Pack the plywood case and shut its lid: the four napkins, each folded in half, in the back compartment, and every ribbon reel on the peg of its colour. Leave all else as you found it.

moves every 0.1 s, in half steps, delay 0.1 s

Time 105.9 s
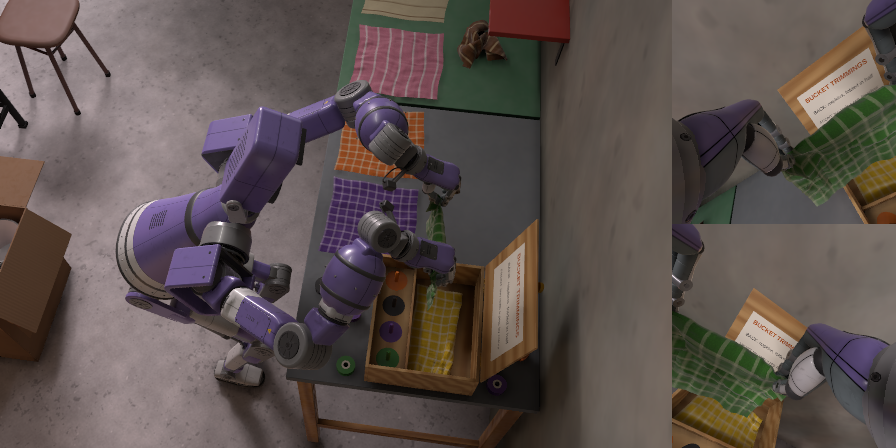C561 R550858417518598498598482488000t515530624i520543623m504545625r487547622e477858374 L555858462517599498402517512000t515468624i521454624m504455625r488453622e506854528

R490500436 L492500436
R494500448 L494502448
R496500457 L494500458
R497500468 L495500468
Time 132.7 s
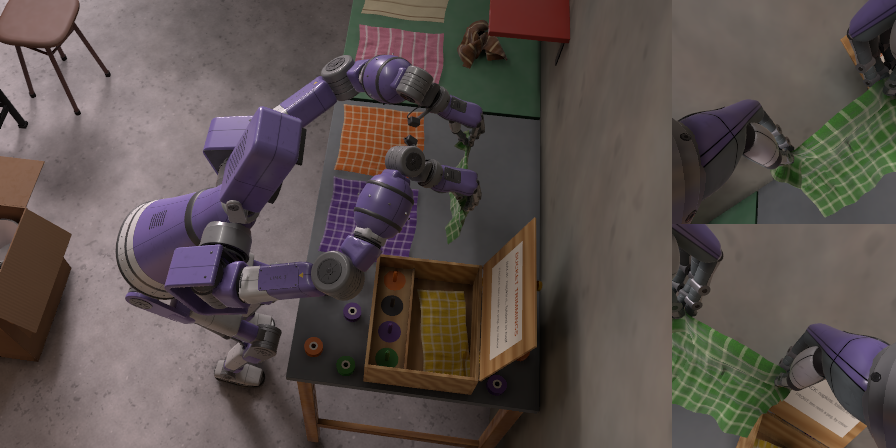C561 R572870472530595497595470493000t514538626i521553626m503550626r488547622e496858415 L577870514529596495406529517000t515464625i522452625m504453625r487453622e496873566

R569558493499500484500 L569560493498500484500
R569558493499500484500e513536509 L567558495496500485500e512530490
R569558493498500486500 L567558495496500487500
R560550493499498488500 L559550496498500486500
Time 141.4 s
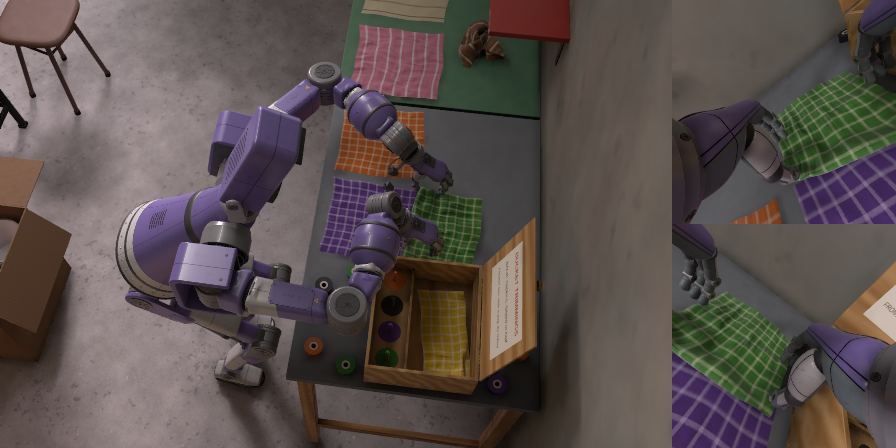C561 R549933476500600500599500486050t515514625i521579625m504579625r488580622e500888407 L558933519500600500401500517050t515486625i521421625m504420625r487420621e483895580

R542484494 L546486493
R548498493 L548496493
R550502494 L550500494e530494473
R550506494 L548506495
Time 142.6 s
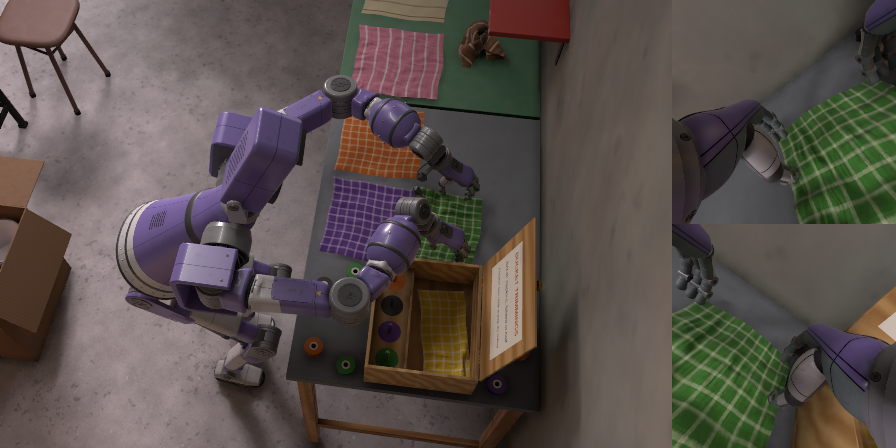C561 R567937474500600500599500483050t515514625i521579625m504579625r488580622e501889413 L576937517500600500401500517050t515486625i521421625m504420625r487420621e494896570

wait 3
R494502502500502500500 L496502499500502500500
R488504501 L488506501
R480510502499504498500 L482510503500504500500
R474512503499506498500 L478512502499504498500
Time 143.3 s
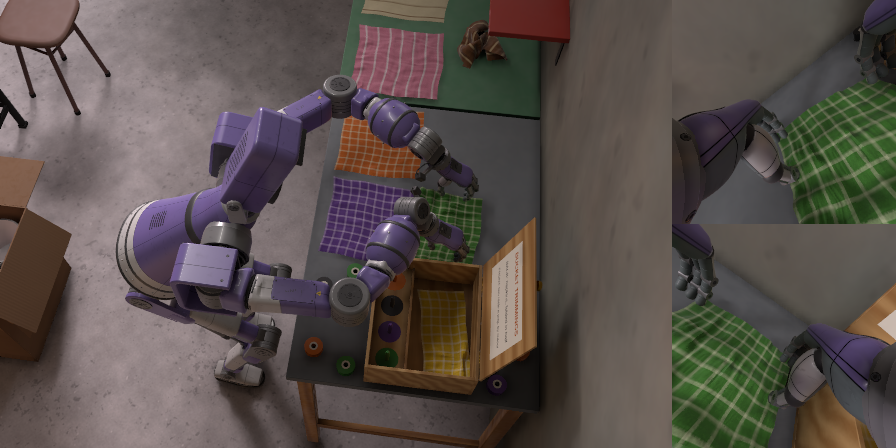C561 R566937474500600500598500483050t515514625i521579625m504579625r488580622e501890413 L574937517500600500402500518050t515486625i521421625m504420625r487420621e493897571

R472514504 L474514503499504498500
R472512504500504500500 L474514503499504498500
R474516503500504500500 L478516502500504500500
R478520504500504500500 L482520503500504500500
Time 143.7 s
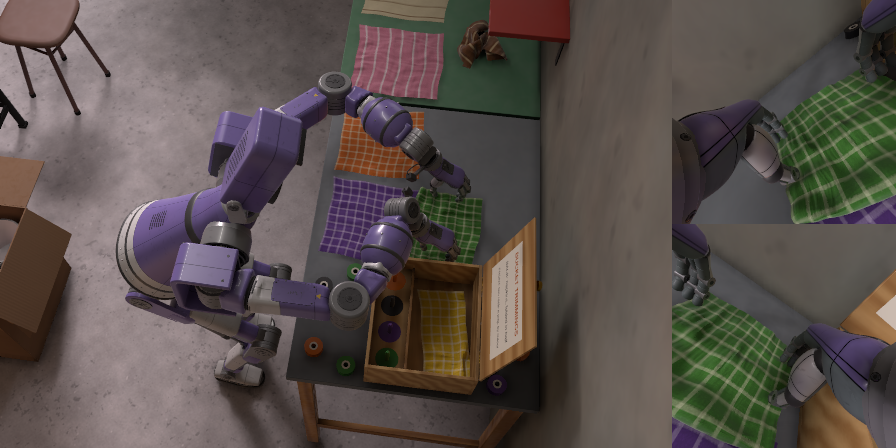C561 R560940475501600500598499479050t515514625i521579625m504579625r488580622e501891411 L569940518502600500402502521050t515486625i521421625m504420625r487420621e490898575

R486522502 L488520501
R492520500 L492520502
R496516501 L496516501
R496512501 L498512501
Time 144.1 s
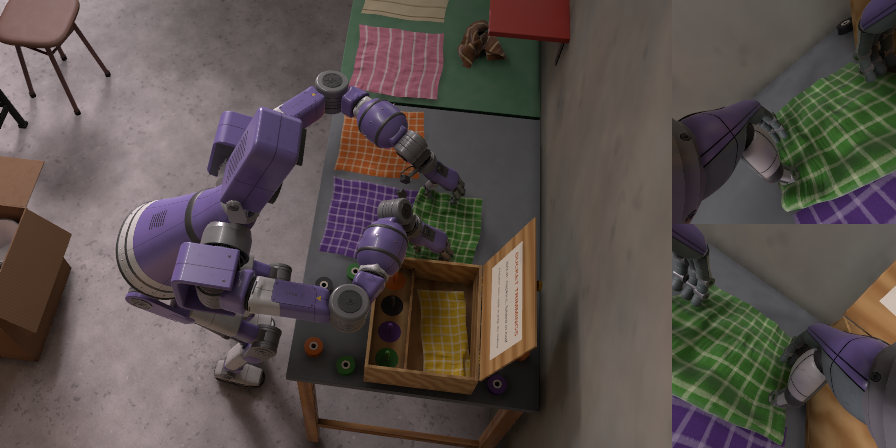C561 R557944475501600500597499477050t515514625i521579625m504579625r488580622e501894411 L567944518502600500403502523050t515486625i521421625m504420625r487420621e487899576

R498506501
hold
R500500500500502500500
R500500500
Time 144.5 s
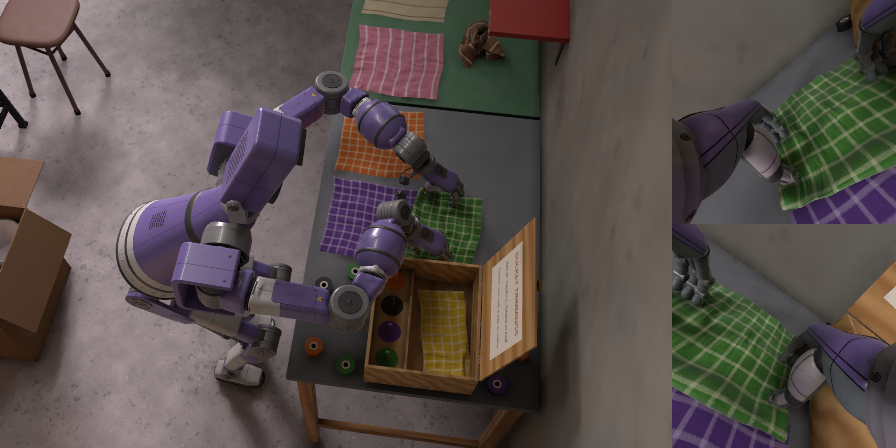C561 R556946475501600500597499477050t515514625i521579625m504579625r488580622e501895411 L566946518502600500403502523050t515486625i521421625m504420625r487420621e487900576

hold
L500502500
R500502500 L500504500
R500506500 L500504500
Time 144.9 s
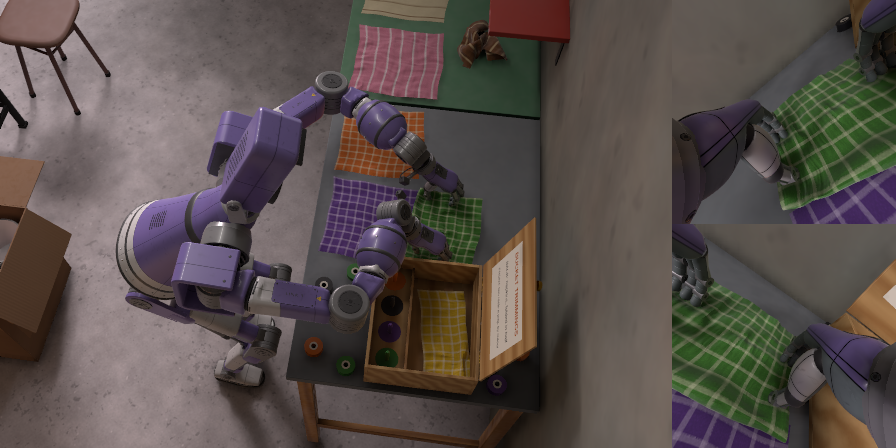C561 R556946475501600500597499477050t515514625i521579625m504579625r488580622e501895411 L566946518502600500403502523050t515486625i521421625m504420625r487420621e487900576

R500506500 L500506500
R500506500 L500506500
R500506500 L500506500
R500506500 L500506500
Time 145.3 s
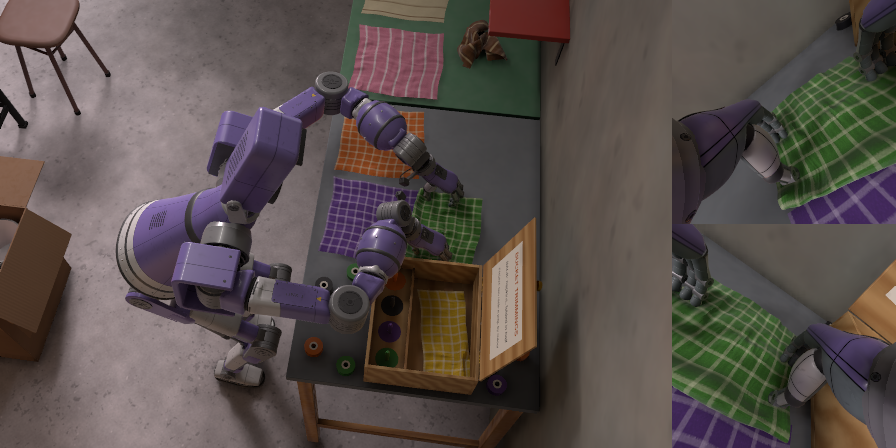C561 R556947475501600500597499477050t515514625i521579625m504579625r488580622e501895411 L566947518502600500403502523050t515486625i521421625m504420625r487420621e487900576

R500506500
R500508500t500501500 Lt500499500
L500506500
R500506500
Lt501499500
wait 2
Rt500505500i500495500m500495500r500495500 Lt501495500i500505500m500505500r500505500
hold
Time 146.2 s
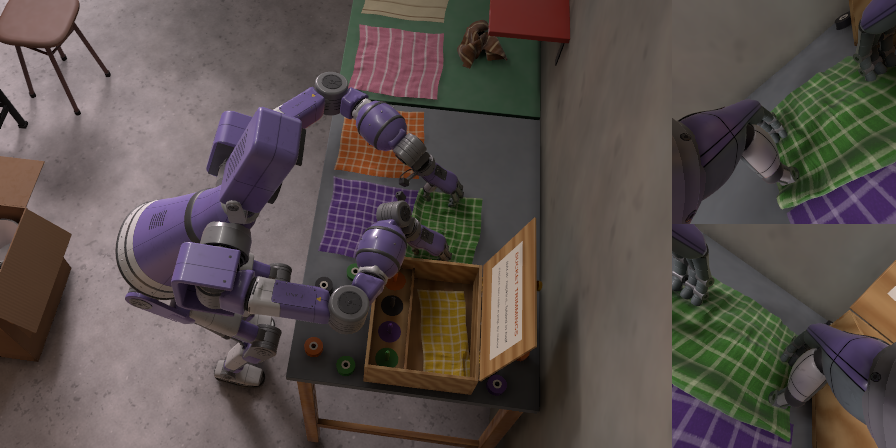C561 R556947475501600500597499477050t515514624i521579625m504579625r488580622e501896411 L566947518501600500403501523050t514486624i521421625m504420625r487420621e487900576

Ri500495500m500495500r500495500 Lr500505500
Rt500505500i500495500m500495500r500494500 Lt501495500i500504500m500505500r500505500
Ri500495500m500495500r500494500 L502506499i500504500m500505500r500505500
Rt500505500i500495500m500495500r500494500 Lt500495500i500504500r500505500
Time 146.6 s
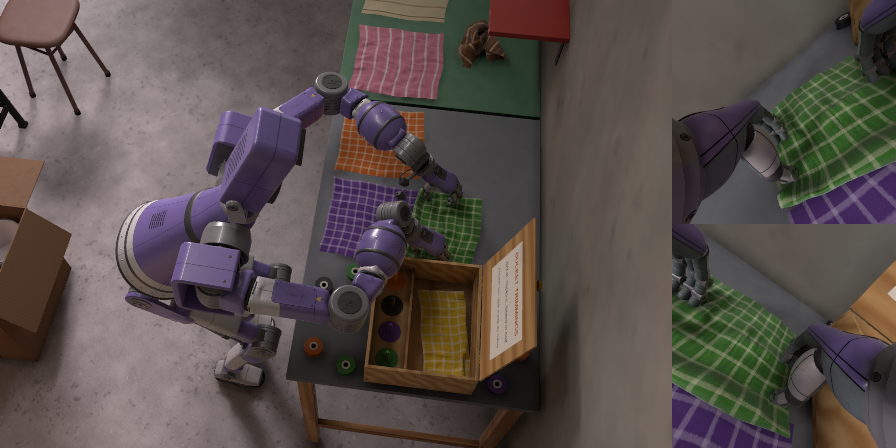C561 R556947475501600500597499477042t515516625i521573625m504574625r488574622e501896411 L566947518501600500403501523043t515484624i521426625m504426625r487426621e487900576

Rt500505500i500495500m500495500r500494500 Li500504500m500505500r500505500
Rt500506500i500495500m500495500r500494500 Lt501494500i501504500m500505500r500505500
Rt500507500i500494500m500495500r500494500 Lt501494500i501504500r500505500
Rt501502500i500494500m500495500r500494500 Lt501493500i500504500m500505500r500505500
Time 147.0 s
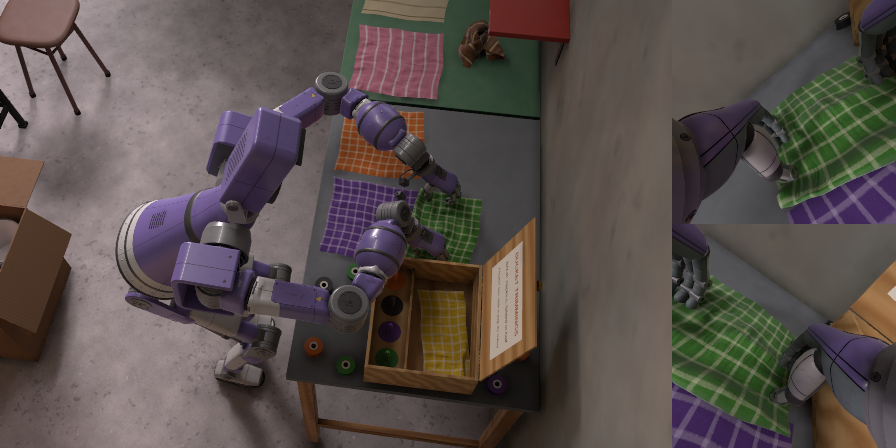C561 R556947475501600500597499477035t514517625i521567626m504567625r488566622e501896411 L566947518501600500403501523036t514483625i521431625m504432625r487432621e487900576

Ri500494500m500495500r500494500 Lt501498499i500504500m500505500r500505500
Ri500494500m500495500r500494500 Li500504500m500505500r500505500
Ri500494500m500495500r500494500 Li500504500m500505500r500505500
Ri500494500m500495500r500494500 Li500504500m500505500r500505500
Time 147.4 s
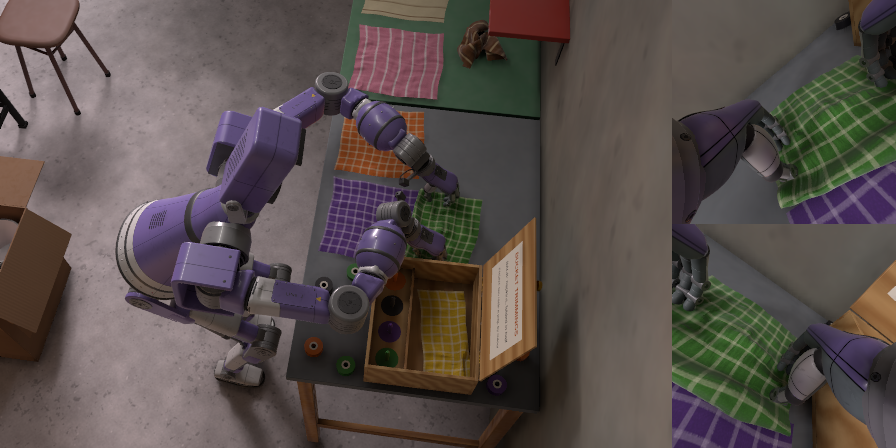C561 R556947475501600500597499477028t515518625i521560626m504561625r488559622e501896411 L566947518501600500403501523030t514482624i521436625m504438625r487439622e487900576

Ri500494500m500495500r500494499 Li500504500m500505500r500505500
Ri500493500m500495500r500494499 Li500505500m500505500r500505500
Ri500493499m500495500r500494500 Li500505500m500505500r500505500
Ri500493499m500495500 L501506502i500505500m500505500r500505500
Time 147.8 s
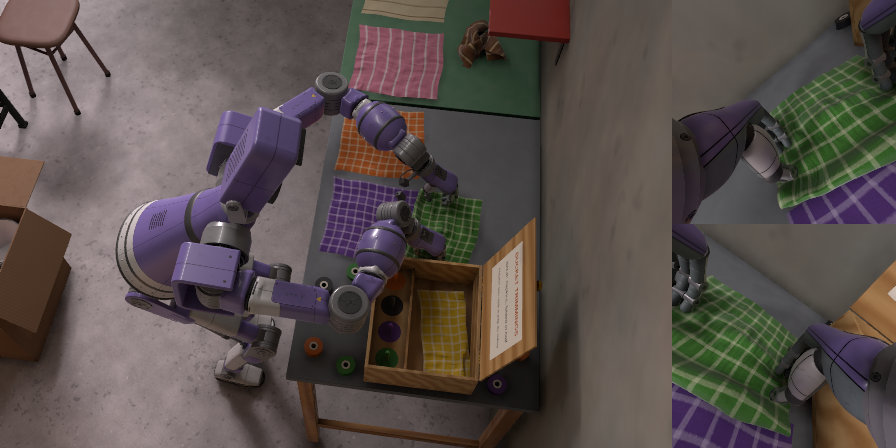C561 R556947475501600500597499477022t515518625i521553626m504555625r488551621e501896411 L566947518501600500403501523025t514483624i521441625m504443625r487445622e487900576

Rm500495500 Li500506500m500505500r500505500
Rm500494499 Li500507500m500505500r500505500
Rt500510499i500501500m500499499 Lt500499501i500508499m500506500r500504500
Rt501515498i499498500m500499499 L498508501t500493500i499505498m500501499
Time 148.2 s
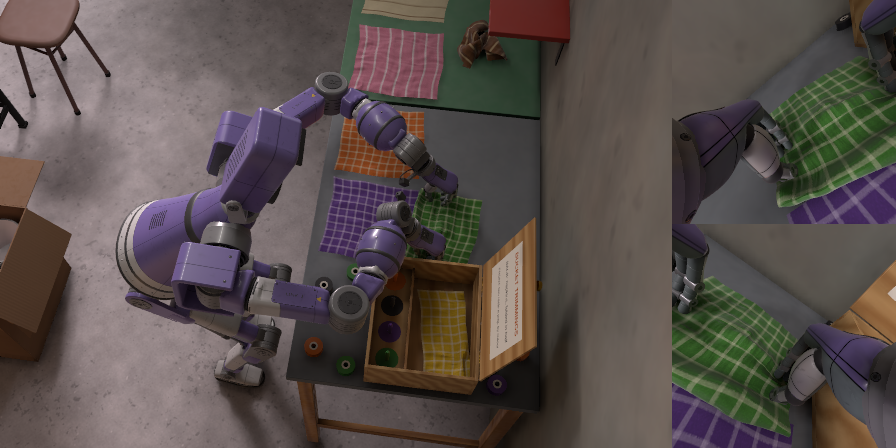C561 R556948475501600500597499477016t515518625i521547624m504550626r488547622e501896411 L567947518502600499403502523019t515481624i521444627m504449626r487451622e487900576

R502506499t501519497i499496499m500499499 Lt501487499i499508497m501502499
Ri499495498m500498499 Lt501484497i499506497m501504498
Rt501512498i500495498m500497499 Lt501486498
R502506499 Lt501489498i500504499m500503499
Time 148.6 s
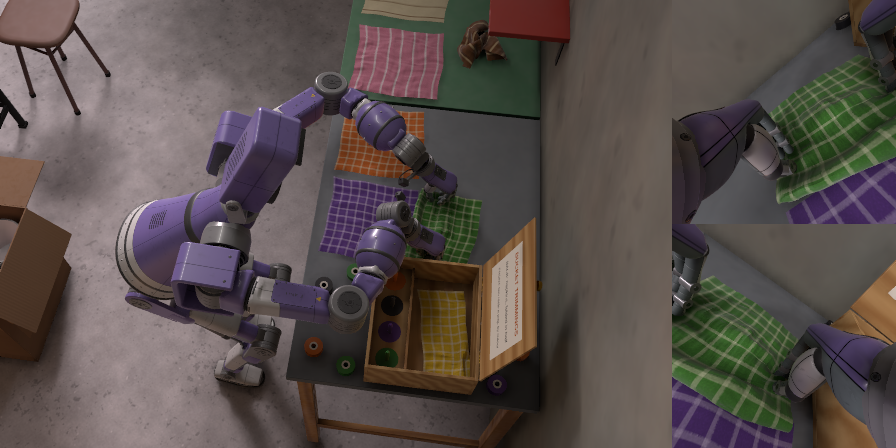C561 R556948475501600500597499477002t515530624i520545624m504548624r488547622e501896411 L566948518501600500403502523007t515474624i521453624m504453625r487453622e487901576

Lm500503500
Rt501509498m500498500 L502506499t500493499i500503500
R503506497 Lt500493499i500503499
Lt500493499
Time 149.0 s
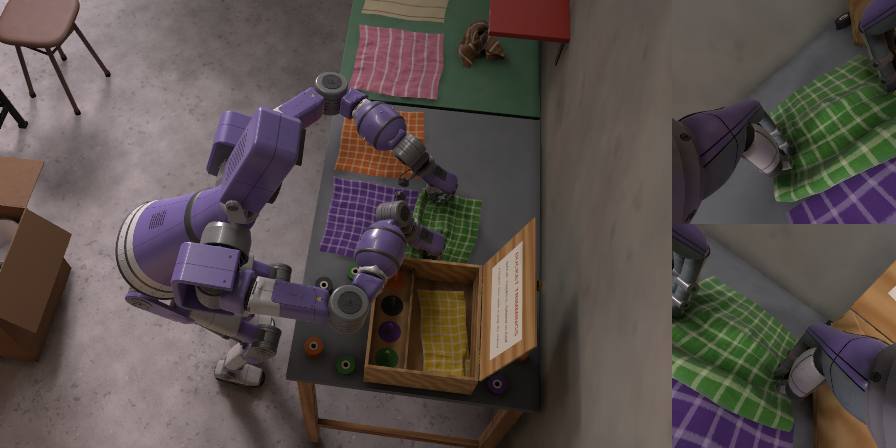C561 R556948475501600500597499477000t515531624i521545624m504546624r488547622e501896411 L566948518502600500403502523000t516468623i521456623m504455624r487453622e487901576

Lt500492498i500502499m500501499
hold
Rt501509498
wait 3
R503502497 L501502502
R503496497498500499500 L501496502
R504486499t501509498m500499500 L502486501
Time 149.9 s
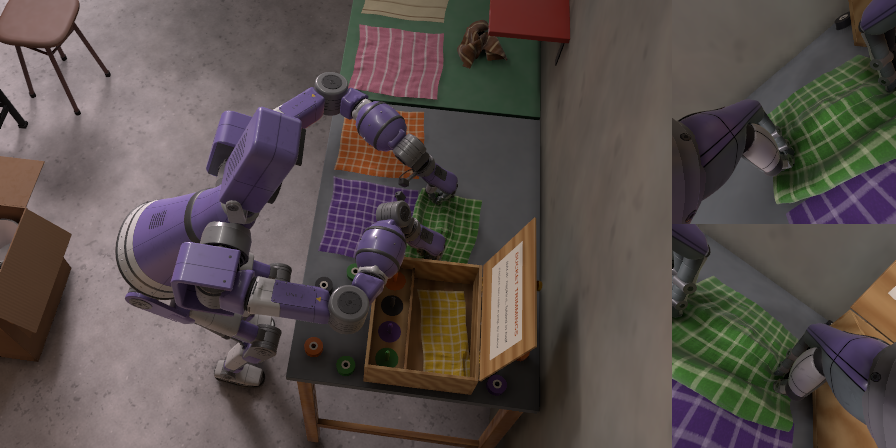C561 R556948475501600500597499477000t515531624i521545624m504545624r488547622e501896411 L566948518502600500403502523000t516467623i521458623m504455624r487453622e487901576

R502476499 L500478500
R500472500 L500474500
R500476500499498498500 L500476500
R502486499 L501484502
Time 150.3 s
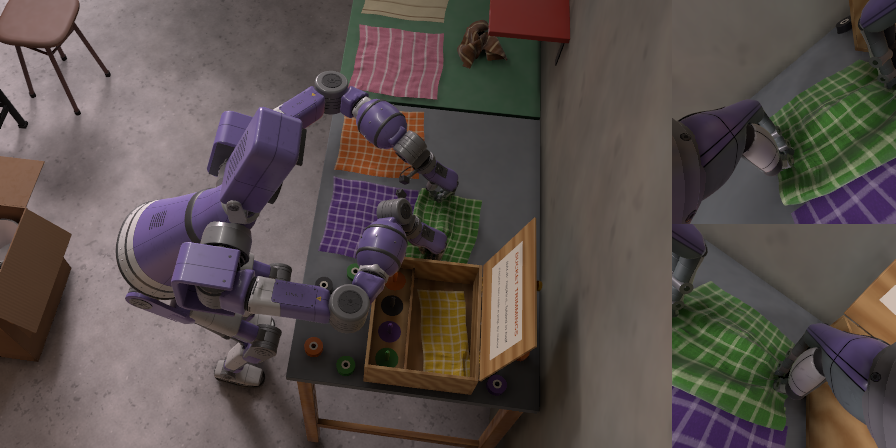C561 R556944475502600499597498477000t515532624i521545624m504545624r488547622e501894411 L566944518502600500403502523000t515467623i521457623m504456624r487453622e487899576

R502494499 L500494500i500498500m500496500r500496500
hold
Lt501494499i500498501
R500500500 L500500500t501499500i500495501m500497501
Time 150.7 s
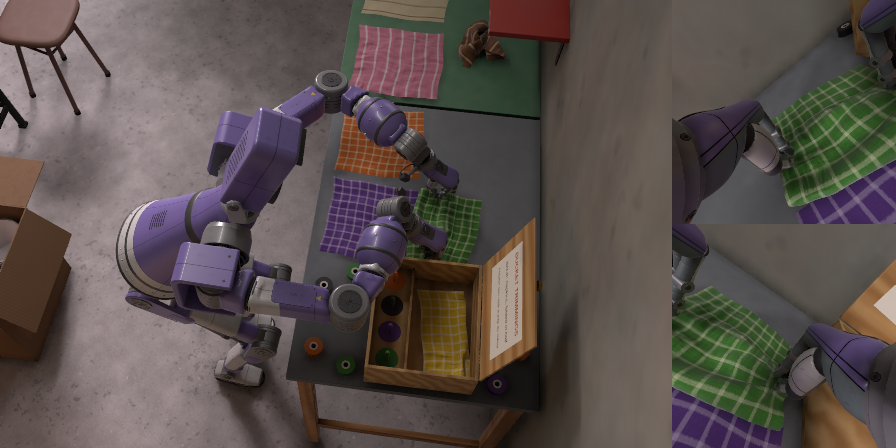C561 R557942475502600499597497478000t515532624i521545624m504545624r488547622e501893411 L566942518502600500403502523000t515466623i521457623m504454623r487450622e487899576

R500498500 Lt500504501i501491503m500493503r500494501
R500496500 Lt500515502i501477504m499479504r499481502
R500494500 L502502499t500525501i502466503m500470502r499470501
R500492500501500502500 Lt500524500i500464500m500469500r500470499
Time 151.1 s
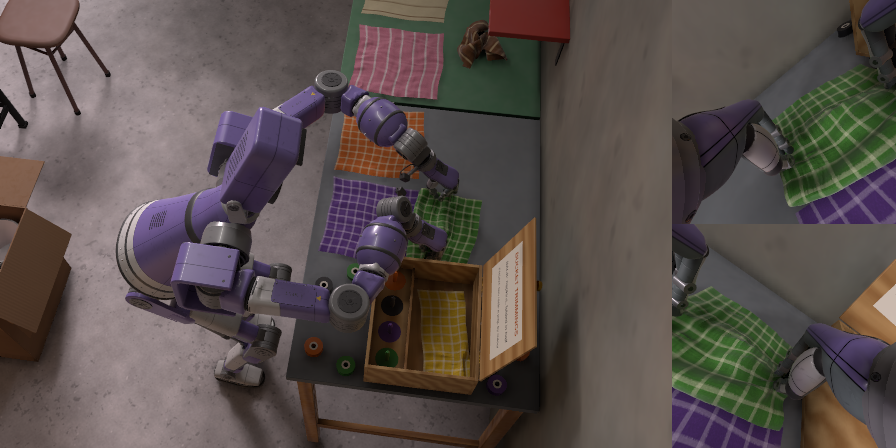C561 R557941475502600499597497478000t515532624i521545624m504545624r488547622e501893411 L566942518502600500403502523008t515470624i521449626m504445626r487443623e487899576

R502488501 L502502499501500502500m500481498
R502486501501500502500 L502502499i499487497m500489498r501490498
R501486502501500502500 L502504499
R500488500 L502504499501500502500
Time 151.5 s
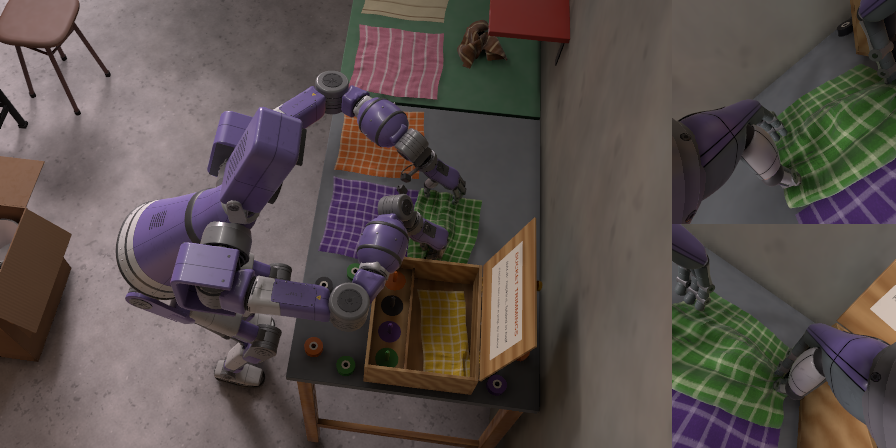C561 R557939475501600499597498478000t515532624i521545624m504545624r488547622e501892411 L567942518501600500403501523063t515493624i521414626m504415626r487414622e488899576

R502490499501500502500
R502492499
hold
hold
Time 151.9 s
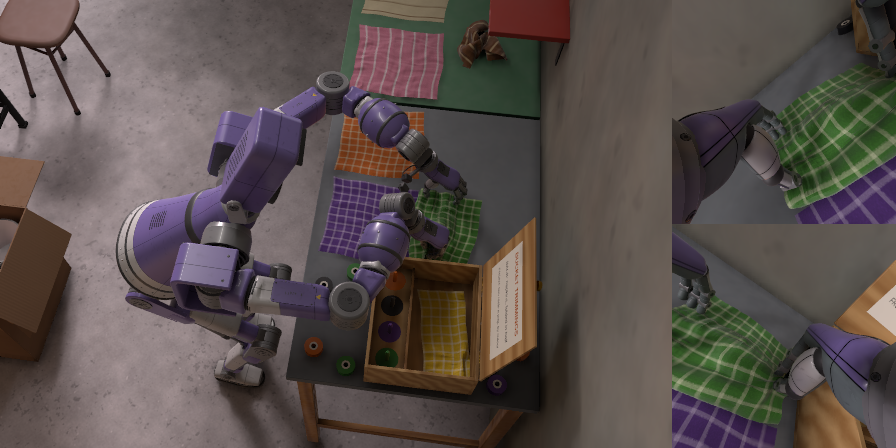C561 R557937475500600500597500478000t515532624i521545624m504545624r488547622e501891412 L567943518500600500403500523066t515494624i521413625m504413625r487412621e488899575

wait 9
R501500502
hold
hold
hold
L500506500
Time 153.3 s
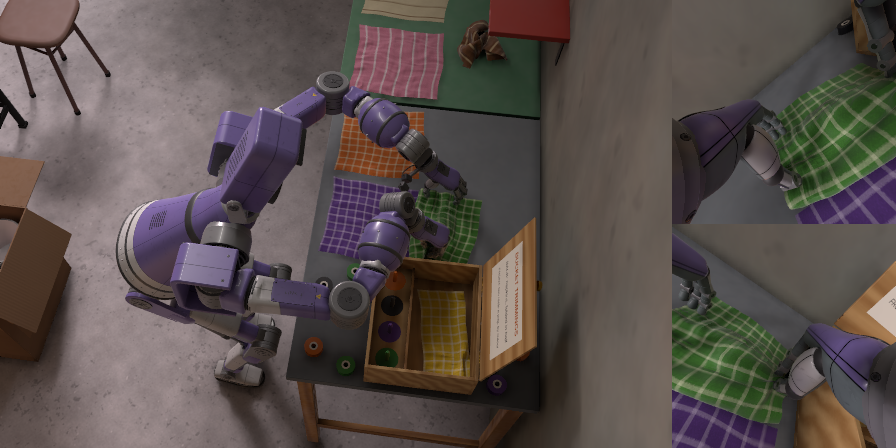C561 R557937475500600500597500478000t515532624i521545624m504545624r488547622e501891412 L567943518500600500403500523066t515494624i521413625m504413625r487412621e488899575

L500514500
L500518500
L500514500500498500500
L500508500
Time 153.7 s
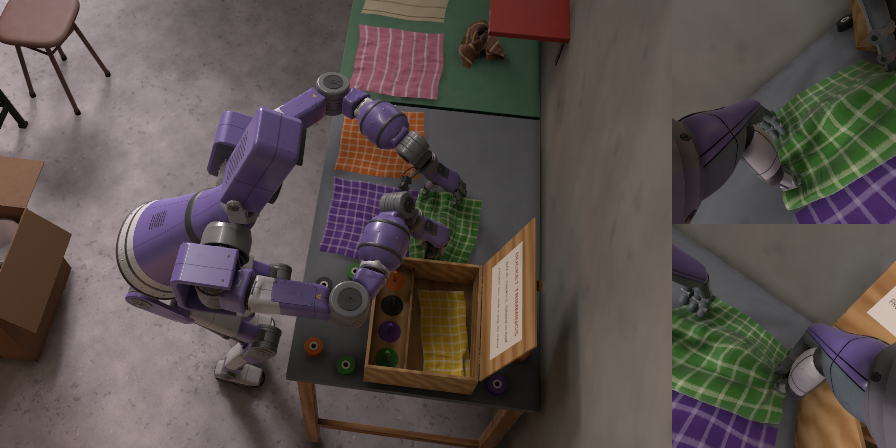C561 R557937475500600500597500478000t515532624i521545624m504545624r488547622e501891412 L567945518500600500403500523066t515494624i521413625m504413625r487412621e488900575

L500504500
hold
hold
hold
L500504500
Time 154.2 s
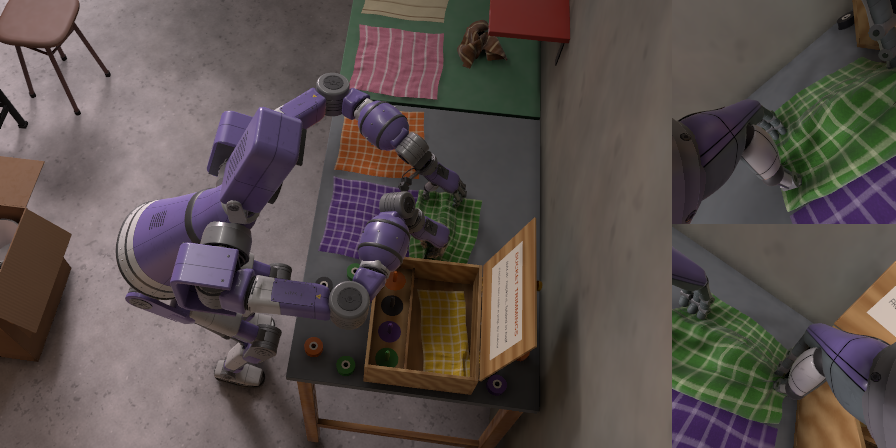C561 R557937475500600500597500478000t515532624i521545624m504545624r488547622e501891412 L567946518500600500402500522066t515494624i521413625m504413625r487412621e488900575

L500506500
L500508500
L500508500
L500510500
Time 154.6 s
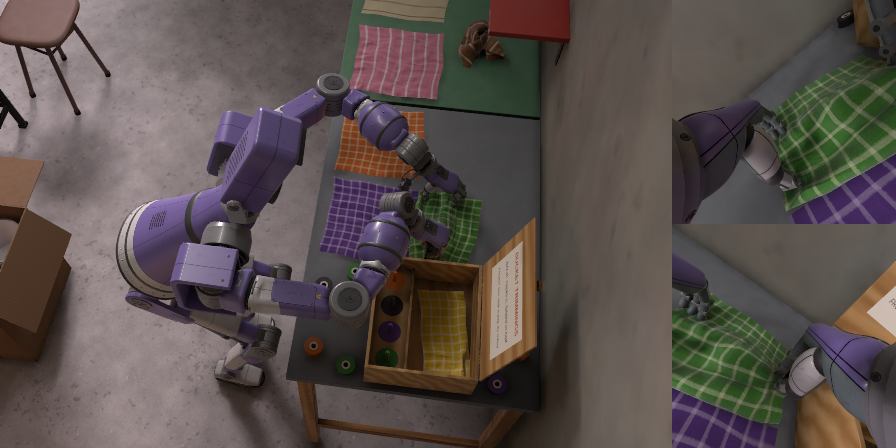C561 R557937475500600500597500478000t515532624i521545624m504545624r488547622e501891412 L567947518500600500402500522066t515494624i521413625m504413625r487412621e488901575

L500510500
L500512500
hold
Lt501498501m500498501
L498510501
hold
Lt501498500
Lt501498500m500498501
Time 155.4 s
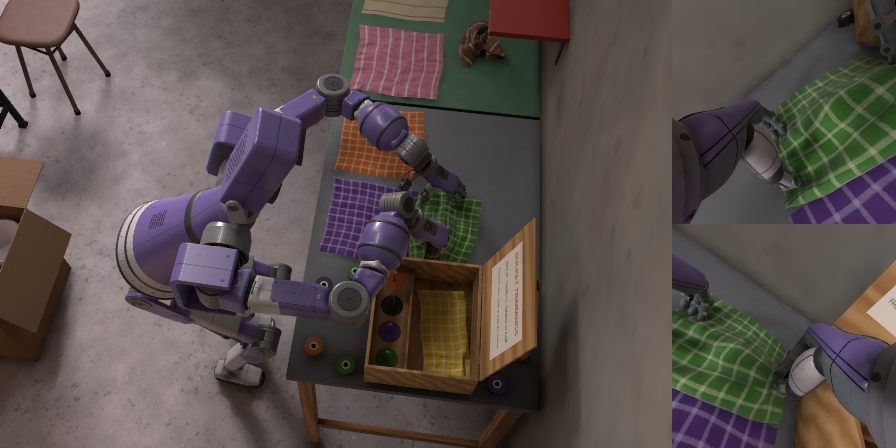C561 R557937475500600500597500478000t515532624i521545624m504545624r488547622e501891412 L567947518500600500402500522066t515494624i521413625m504414625r487412621e488901575

hold
Lm500497501
hold
Lt501497500i500504500m500502500r500503500
Lt500492500i500506500m500505500r500505500
Lt500489500r500506500
L500510500i500505500r500505500
Lt501495500i500505500m500505500r500505500
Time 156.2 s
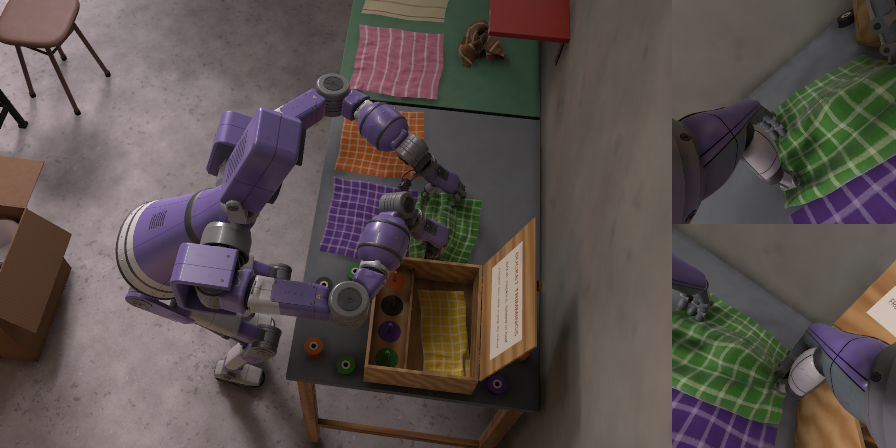C561 R557937475500600500597500478000t515532624i521545624m504545624r488547622e501891412 L567947518500600500402500522061t514492624i521418625m504414625r487416621e488901575

Lt501496500m500505500r500504500
Lt501496500
Lm500505500
Lm500505500
Lt501495500m500505500
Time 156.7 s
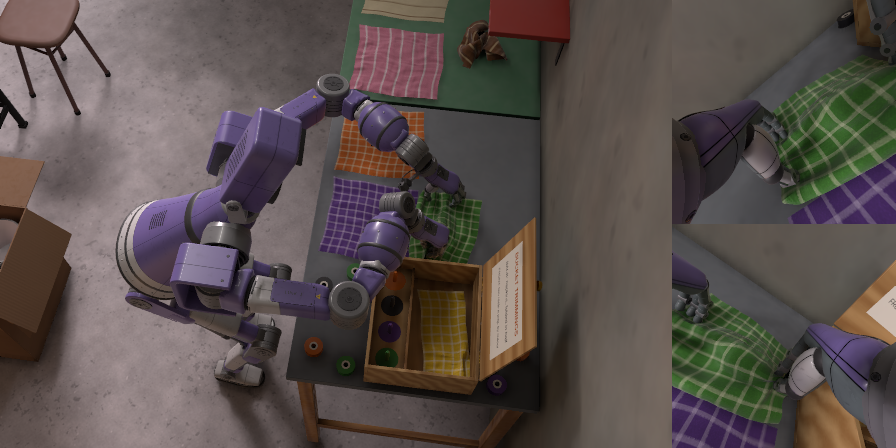C561 R557937475500600500597500478000t515532624i521545624m504545624r488547622e501891412 L567947518500600500402500522054t514489624i521423625m504417625r487422621e488901575

Lm500505500
hold
Lt501495500i500502500m500502500r500504500
Lt501490499i500505499m501503499r500505500
Lt501486498i500508499m501505499
L498512501t501486498
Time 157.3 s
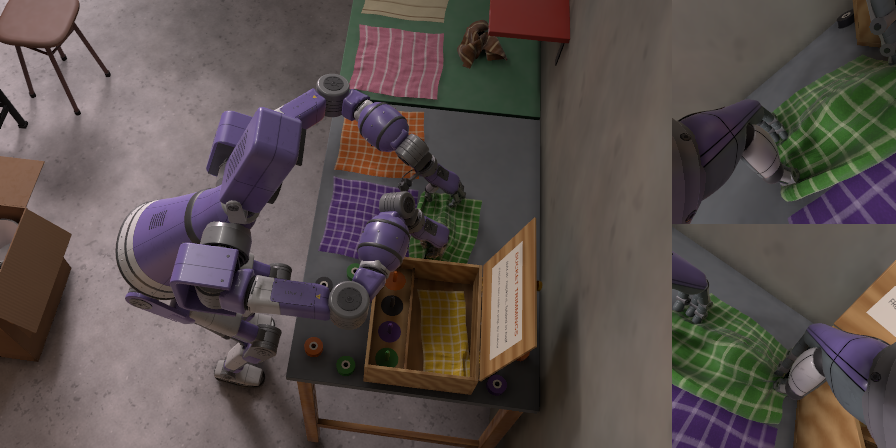C561 R557937475500600500597500478000t515532624i521545624m504545624r488547622e501891412 L567947518500600500402500522049t515486624i521426625m504419625r488425621e488901575

Lt501487499i500505500m500505500r500503500
Lt500494500m500505500r500504500
Lt500499500r500504500
Lt500501500m500505500r500504500
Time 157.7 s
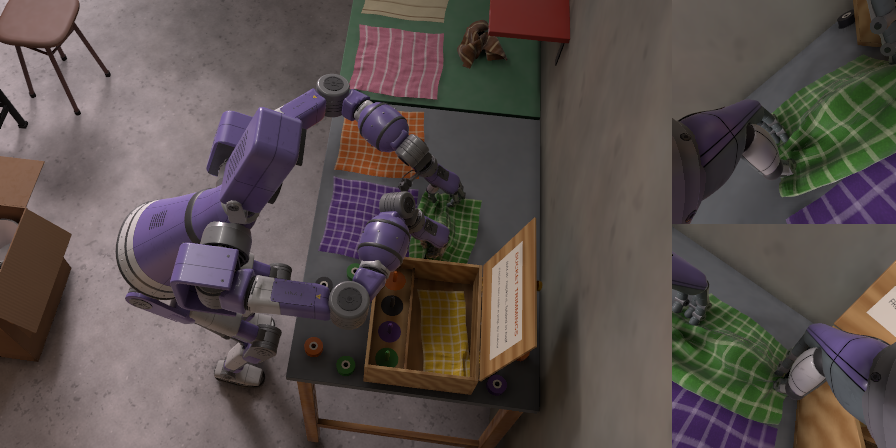C561 R557937475500600500597500478000t515532624i521545624m504545624r488547622e501891412 L568948518501600500402501522032t516474623i521431625m504422625r488429621e488901575

Lt500503500
Lt500503501i500500501r500502500
Lt500504501m500504500
hold
Lr500501500
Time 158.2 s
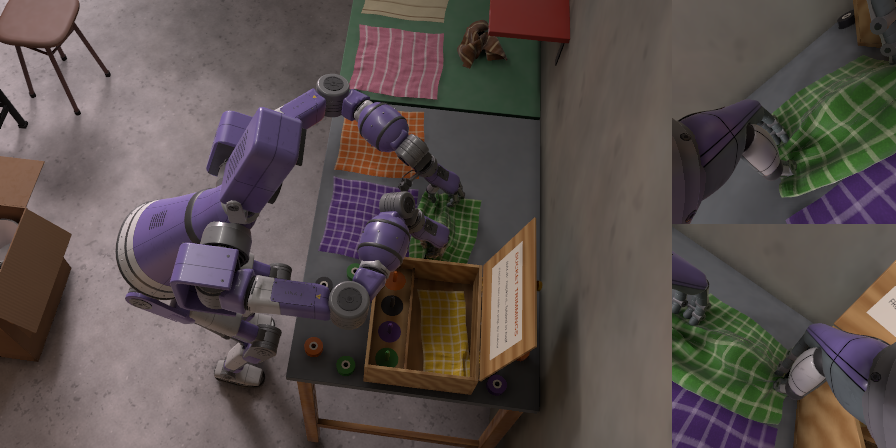C561 R557937475500600500597500478000t515532624i521545624m504545624r488547622e501891412 L568948518501600500402501522032t515476624i521431625m504426625r488433621e488901575

Li500501500m500501501r500502500
Lt500499500i500502499m500502500
L500510500t500495499i500505499m500503500
L502510499t501490498i500507498m500504499
L504510499t501489498i500506499
L506508498i500505499m500504499r500501500
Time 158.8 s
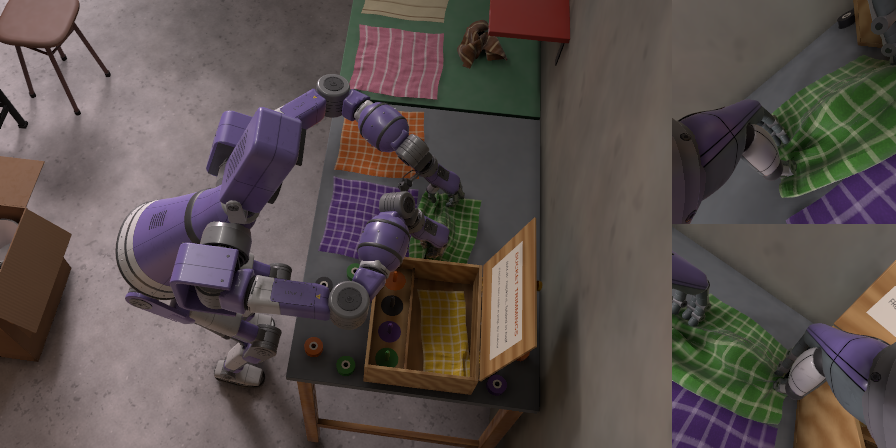C561 R557937475500600500597500478000t515532624i521545624m504545624r488547622e501891412 L568948518501600500402501522027t515474623i521435624m504428625r488434621e488901575

L506508498t500495499m500503500r500502500
L506508498t500495499i500503500m500503500
L506508498i500503500r500502500
L508508498t500493499i500503500m500502500r500502500
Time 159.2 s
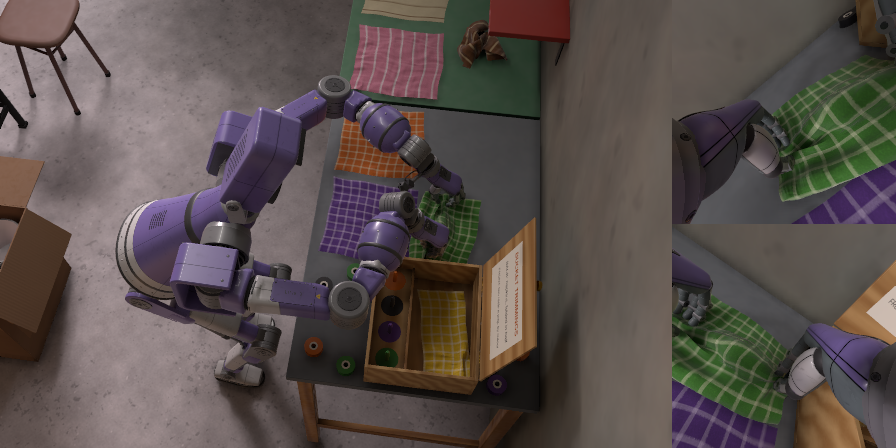C561 R557936475500600500597500478000t515532624i521545624m504545624r488547622e501891412 L569948517500600500402500522018t516469623i521439624m504432624r488436621e489901574

L508508498
L510508497i500502500m500502501r500502500
L510508497t501492498i500503499m500502500r500502500
L510508497m500502500r500502500
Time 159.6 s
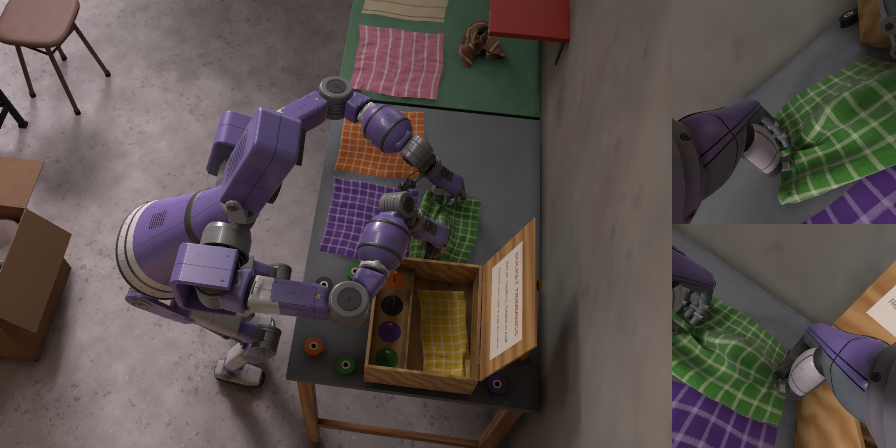C561 R557936475500600500597500478000t515532624i521545624m504545624r488547622e501891412 L570948517500600500402500522015t515469623i521442624m504434624r488438621e490902573

L508506498t501492498i500503500m500502500r500503500
L508506498
hold
R500500500 L502506499t500495499i500501500m500500501r500502500
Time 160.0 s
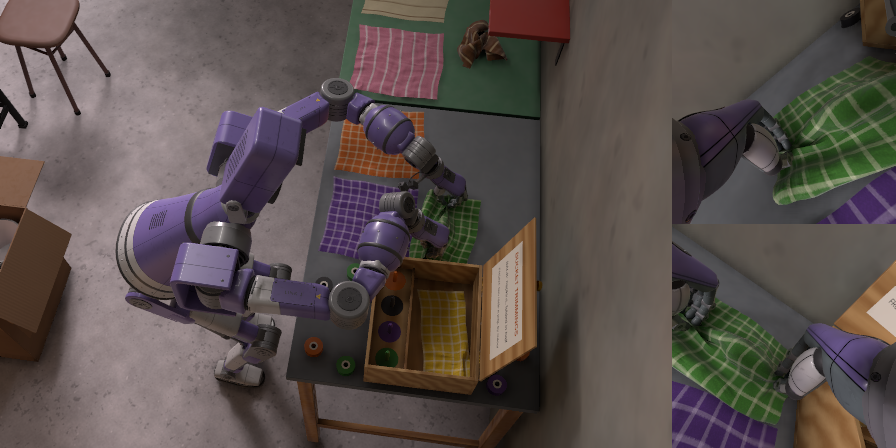C561 R557937475500600500597500478000t515532624i521545624m504545624r488547622e501891412 L572948516500600500402500522006t516463622i521446623m504439623r488441621e491902572

hold
Lm500501501
Lt500494499i500502500r500501500
Lr500501500
L500508500m500501500r500502500
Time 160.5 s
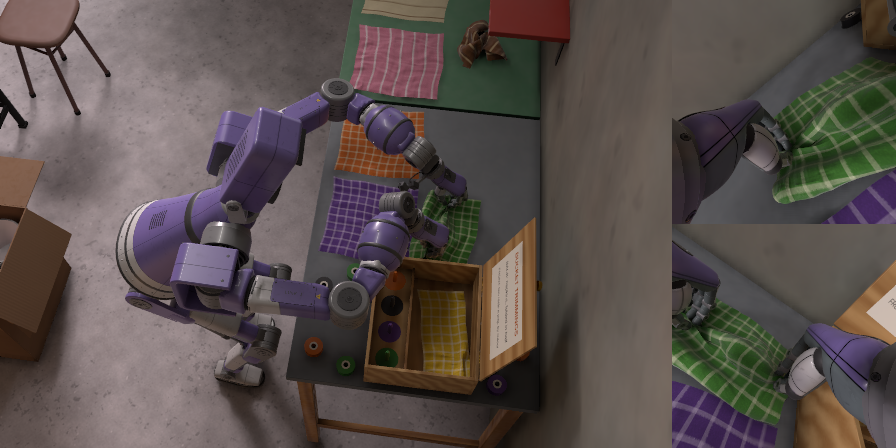C561 R557936475500600500597500478000t515532624i521545624m504545624r488547622e501891412 L572948516500600500402500522004t516462622i521446624m504440624r488443621e491902572

Lt501493498i500503499m500502500r500502500
L500506500r500502500
R502498499 L501502502
L499496502t500492498i500504499
R502496499 L499484502m500501500r500501500
R502494499502498499500 L498474501m500501500
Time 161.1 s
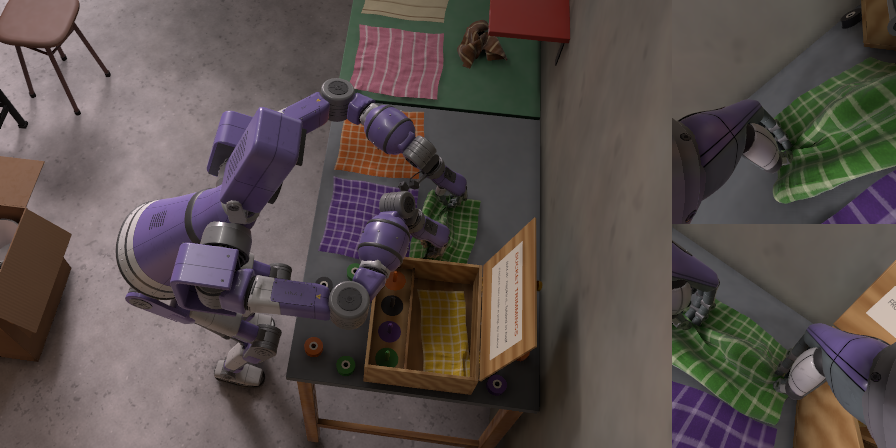C561 R557936475500600500597500478000t515532624i521545624m504545624r488547622e501891412 L572947517500600500402500522001t516460622i521446624m504442624r488446621e491902572

R502490499 L496466501i499505499m500502500r500502500
R502490499 L495462504t501494498
R502488501500498500500 L497458503500498500500i499506498
R502484501 L497460503t501493498m500501500r500501500
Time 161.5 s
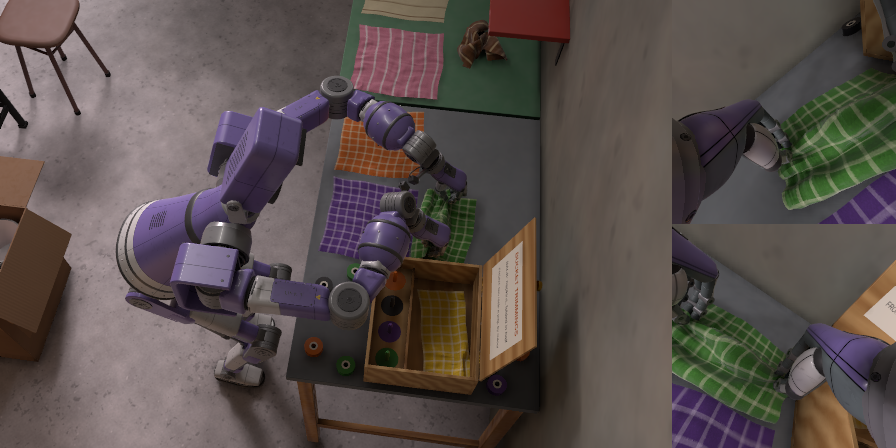C561 R558935475500600500598500478000t515532624i521545624m504545624r488547622e501890411 L571941517500600500402500522000t515459622i521446625m504444624r488447621e491899573

R504478499500496500500 L496460501501498502500i500506498m500501500
R506472498 L494460502501496502500r500501500
R508468498500496500500 L494460500500496500500m500501500
R508464498500496500500 L496460501500496500500t501493498i499507498r500501500
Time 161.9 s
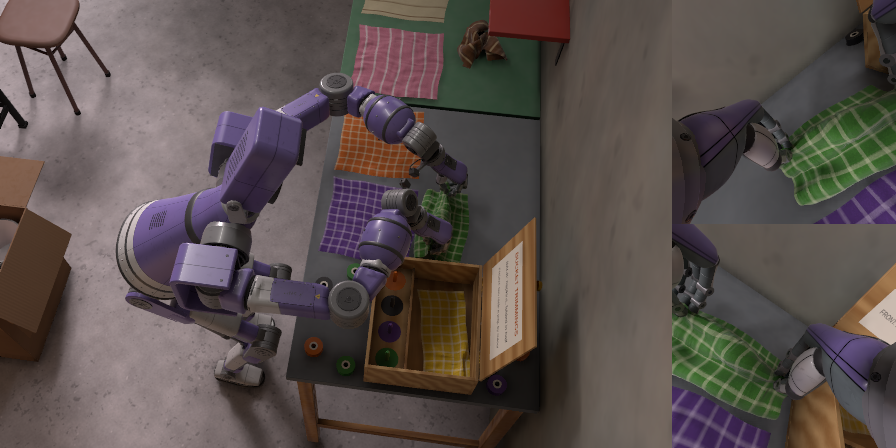C561 R558930475500600500598500481000t515532624i521545624m504545624r488547622e501888411 L570933517499600500402499520000t515459623i521446625m504445624r488448621e492897573

R508462498500496500500e501474502 L496460501500496500500m500501500
R508464498500496500500 L494460502500496500500t501492498r500501500e501478502
R508462500500494500500 L494458502500496500500t501491497i499508497m500502499r500501500
R508460500 L494458502500494500500r500502500
